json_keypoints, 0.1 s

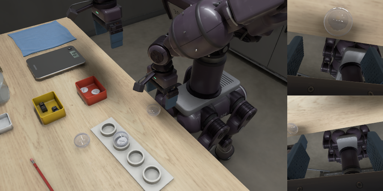R 595 35 234, 0 0 -100, 0 -100 0, 94. L 515 218 74, 0 1 -100, 0 -100 -1, 94. Camera 902 693 628, -41 -61 -67, -83 56 -1
{"right": {"points": [594.6, 34.5, 354.3, 594.6, 91.5, 234.3, 594.7, -22.5, 234.3]}, "left": {"points": [515.0, 216.8, 193.8, 515.1, 160.8, 73.3, 515.7, 274.8, 74.3]}}

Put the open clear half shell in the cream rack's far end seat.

{"right": {"points": [594.7, 34.6, 354.1, 594.6, 91.6, 234.1, 594.7, -22.4, 234.1]}, "left": {"points": [520.6, 217.9, 190.8, 520.8, 173.8, 70.5, 521.2, 263.8, 71.2]}}
